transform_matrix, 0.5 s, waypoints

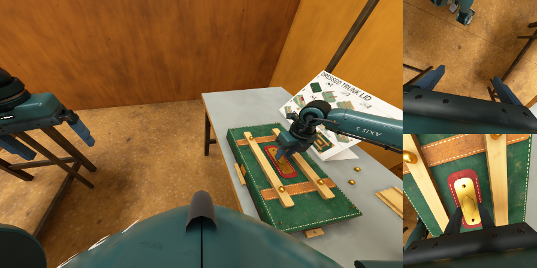R 429 -327 108, 0 0 -100, 16 -99 0, 36. L 310 331 303, 1 0 -100, -34 94 0, 110. Base. Head 0 45. Camera 111 0 547, 71 0 -71, 0 -100 0
right matrix: 0.987 0.163 0.004 0.429 0.163 -0.987 -0.003 -0.327 0.004 0.004 -1.000 0.108; gripper: 0.036
left matrix: -0.942 -0.337 0.006 0.310 -0.337 0.942 0.002 0.331 -0.006 -0.001 -1.000 0.303; gripper: 0.110
base: 0.000 0.000 0.000
head: 0.002 0.787

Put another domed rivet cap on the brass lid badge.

right matrix: 0.993 -0.089 0.072 0.359 -0.089 -0.996 -0.010 -0.414 0.072 0.004 -0.997 0.142
left matrix: -0.942 -0.337 0.006 0.310 -0.337 0.942 0.002 0.331 -0.007 0.000 -1.000 0.303
base: 0.000 0.000 -0.001
head: -0.001 0.787
